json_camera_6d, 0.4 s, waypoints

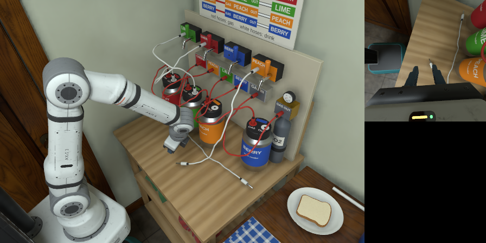R -36 100 1052, -17 46 87, 51 -71 48, 36. Base. Camera 966, -9 -73 -67
{"arm": {"position": [-0.036, 0.100, 1.052], "rotation": [-0.842, -0.527, 0.117, 0.513, -0.713, 0.477], "gripper": 0.036}, "base": [0.000, 0.000, 0.000]}

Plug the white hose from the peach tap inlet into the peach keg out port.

{"arm": {"position": [-0.018, 0.158, 1.125], "rotation": [-0.879, -0.453, -0.146, 0.303, -0.770, 0.561], "gripper": 0.036}, "base": [0.000, 0.000, 0.000]}
